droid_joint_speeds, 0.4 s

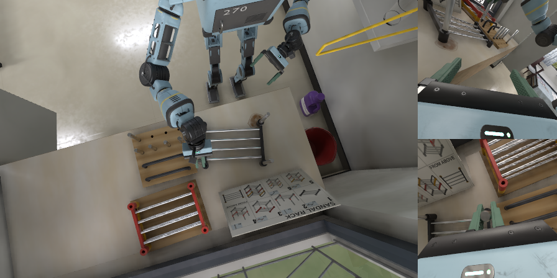R joints 60 33 -33 86 32 -81 29, 642 -321 181, 57 -5 -82, -8 -100 0, 17. L joints -14 21 -18 131 -116 39 -35, 285 52 113, 50 -83 -24, -74 -56 37, 110. Torso joints 490. Base. Camera 708 -294 1190, -16 3 -99, 22 97 -1

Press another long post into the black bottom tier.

[0.02, -0.12, -0.04, -0.15, -0.06, 0.10, 0.00, 1.00, 0.00, 0.00, 0.00, 0.00, -0.01, 0.00, 0.00, 0.00, 0.000, 0.000, 0.000, 0.000]
